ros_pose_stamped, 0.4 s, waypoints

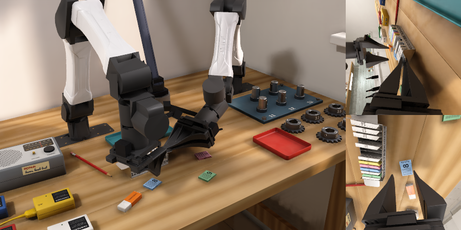R 391 -244 843, -1 0 -100, 92 39 0, 44. L 312 -147 831, 26 -88 -40, -9 39 -92, 6. Camera 1063 -596 1347, -76 48 -44, 54 84 -3
right_pose: {position: {x: 0.3906, y: -0.2441, z: 0.8429}, orientation: {x: -0.554, y: -0.833, z: 0.001, w: 0.003}}
right_gripper: {position: 0.0438}
left_pose: {position: {x: 0.3118, y: -0.1473, z: 0.8315}, orientation: {x: -0.111, y: 0.828, z: -0.543, w: 0.087}}
left_gripper: {position: 0.0062}

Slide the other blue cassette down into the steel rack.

right_pose: {position: {x: 0.3982, y: -0.2404, z: 0.8147}, orientation: {x: -0.565, y: -0.825, z: -0.006, w: 0.004}}
left_pose: {position: {x: 0.3119, y: -0.1472, z: 0.8316}, orientation: {x: -0.111, y: 0.828, z: -0.542, w: 0.086}}
left_gripper: {position: 0.0027}
